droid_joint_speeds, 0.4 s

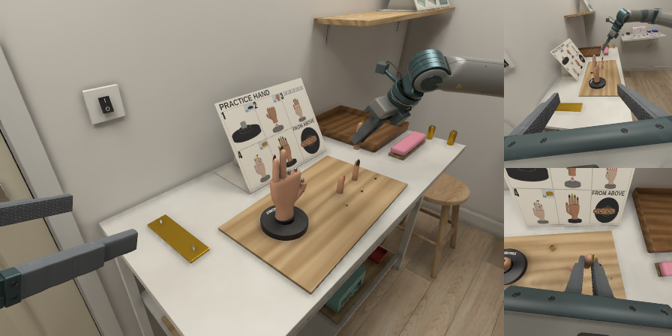R joints 116 80 -105 120 -109 76 55, 591 -499 184, 55 -13 -83, -23 -97 0, 16. L joints 54 42 -12 102 -70 85 -29, 609 210 311, 18 -92 -36, -98 -19 0, 128. Torso joints 581. Base. Camera 257 271 555, 61 -61 -51, -72 -70 -3

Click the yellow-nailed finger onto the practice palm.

[0.00, -0.05, 0.12, -0.10, 0.41, -0.20, -0.77, 1.00, 0.00, 0.00, 0.00, 0.00, 0.00, 0.00, 0.00, 0.00, 0.000, 0.000, 0.000, 0.000]
